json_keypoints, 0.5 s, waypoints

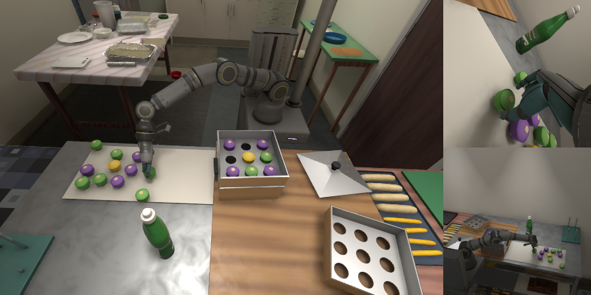R 406 -494 934, 2 -17 -98, 99 14 0, 37, tips 13 5 105, 13 73 106, 5 37 62. Base. Camera 864 -237 1554, -69 2 -73, -2 100 4
{"arm": {"points": [403.0, -473.3, 1052.4, 377.3, -498.0, 934.3, 434.1, -489.9, 934.1], "thumb": [12.9, 5.0, 104.8], "index": [12.6, 73.4, 105.6], "middle": [5.3, 36.6, 62.2]}, "base": [0.0, 0.0, 0.000]}

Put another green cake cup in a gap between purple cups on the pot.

{"arm": {"points": [402.5, -473.5, 1032.1, 376.7, -498.2, 914.0, 433.6, -490.1, 913.9], "thumb": [12.9, 5.4, 104.8], "index": [12.7, 73.6, 105.6], "middle": [5.4, 36.8, 61.8]}}
